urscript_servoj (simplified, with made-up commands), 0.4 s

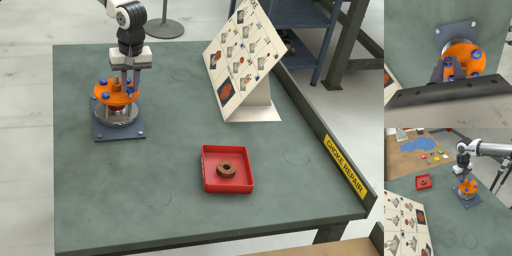R joints -33 108 93 104 73 82 -151, 702 -169 138, 0 0 -100, -99 16 0, 21. Torso joints 657. Base. Camera 323 -1219 896, 39 68 -62, 90 -43 10
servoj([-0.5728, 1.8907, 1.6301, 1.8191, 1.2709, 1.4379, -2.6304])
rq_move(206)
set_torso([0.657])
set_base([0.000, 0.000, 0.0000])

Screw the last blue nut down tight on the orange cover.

servoj([-0.5695, 1.8777, 1.6487, 1.8232, 1.2878, 1.4222, -2.6347])
rq_move(254)
set_base([0.000, 0.000, 0.0002])
